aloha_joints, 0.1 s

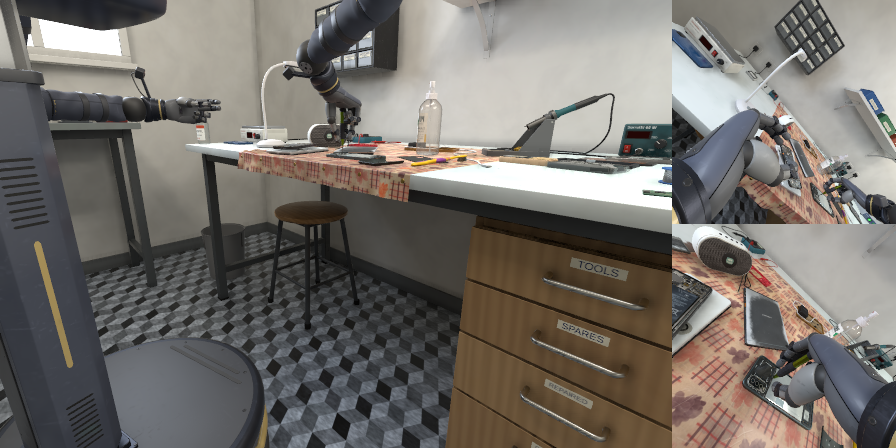R joints 64 47 -96 109 15 -67 93, 546 -191 817, 15 -1 -99, 98 -14 15, 23, tips 15 28 124, 23 66 125, 6 66 125, -10 41 61, -22 40 56. L joints -17 27 7 103 120 -36 -3, 471 229 905, 29 -96 0, -96 -29 0, 35, tips 15 -22 124, 24 -72 125, 6 -72 125, -10 -40 66, -22 -39 59. Torso joints 703. Base. Camera -283 -670 856, 82 49 -29, 52 -86 0
[-0.290, 0.465, 0.121, 1.803, 2.090, -0.631, -0.051, 0.36, 0.015, -0.022, 0.124, 0.024, -0.072, 0.125, 0.006, -0.072, 0.125, -0.010, -0.040, 0.066, -0.022, -0.039, 0.059, 1.111, 0.824, -1.684, 1.907, 0.262, -1.164, 1.629, 0.23, 0.015, 0.028, 0.124, 0.023, 0.066, 0.125, 0.006, 0.066, 0.125, -0.010, 0.041, 0.061, -0.022, 0.040, 0.056, 0.703, 0.000, 0.000, 0.000]

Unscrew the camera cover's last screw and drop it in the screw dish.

[-0.287, 0.464, 0.119, 1.800, 2.089, -0.631, -0.051, 0.36, 0.016, -0.022, 0.124, 0.024, -0.071, 0.125, 0.006, -0.072, 0.125, -0.010, -0.040, 0.066, -0.021, -0.039, 0.059, 1.058, 0.687, -1.613, 1.841, 0.288, -1.494, 1.842, 0.24, 0.015, 0.028, 0.124, 0.023, 0.066, 0.125, 0.007, 0.066, 0.125, -0.010, 0.041, 0.064, -0.021, 0.039, 0.058, 0.703, 0.000, 0.000, 0.000]
